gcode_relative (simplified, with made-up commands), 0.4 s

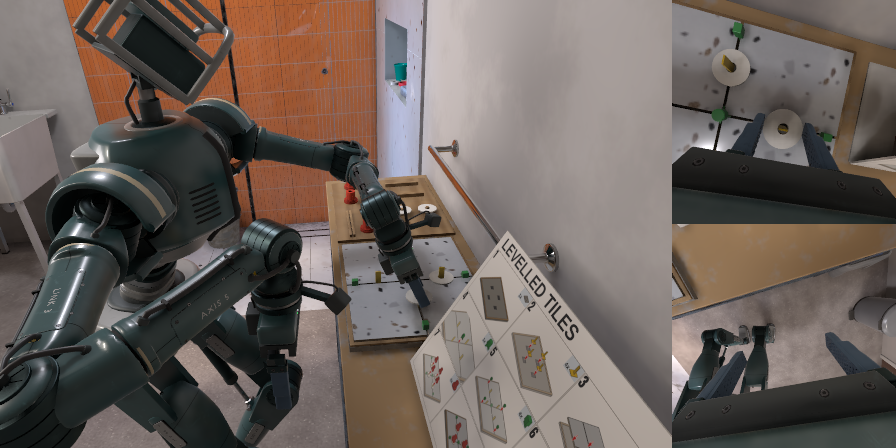R 319 -286 129, -1 0 -100, 16 -99 0, 110. L 517 19 58, 38 8 -92, 20 -98 0, 53. Base. Camera 494 -786 635, -16 87 -46, 99 15 -5

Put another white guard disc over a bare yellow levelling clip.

T2 G91 G1 X0.0 Y0.0 Z-9.6 A0.0 B0.0 C0.0 S43.4
